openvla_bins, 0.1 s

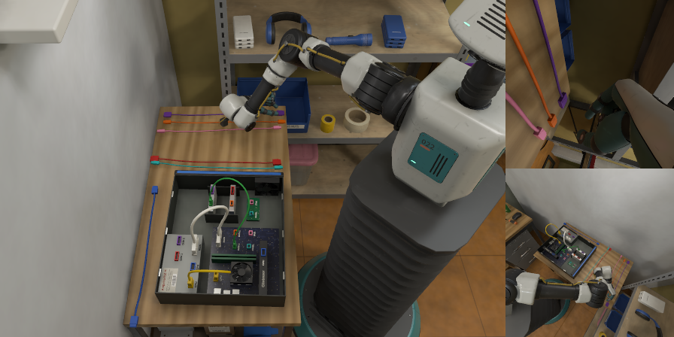R 83 -221 1583, 82 32 48, -1 -82 57, 10, tips 15 29 125, 15 64 125, 6 44 75, -10 40 66, -21 39 59. Base. Camera 1215, 0 -59 -81

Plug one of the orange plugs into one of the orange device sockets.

128 128 128 128 128 128 26 128 128 128 128 128 128 128 128 128 128 128 128 128 128 128 128 128 128
